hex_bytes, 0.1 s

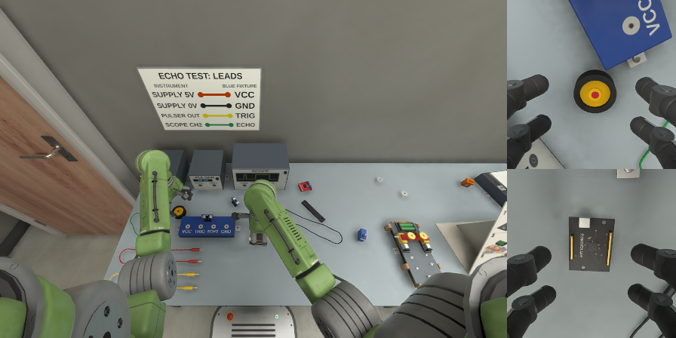R 20 722 275, 0 100 0, 1 0 100, 61, tips 19 -39 146, 18 39 146, -18 39 147, -18 -39 147. L -297 702 375, 0 100 0, -50 0 -87, 67, tips 19 42 146, 18 -41 147, -18 -42 147, -18 42 147. Base. Head 0 52. Camera 1599, 0 79 62, 100 0 0

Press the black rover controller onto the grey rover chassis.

8047FB82B8017FF81C826800800800800800800800800800800800800800800800800800800770800800800800800800800800800800800800800800800800800
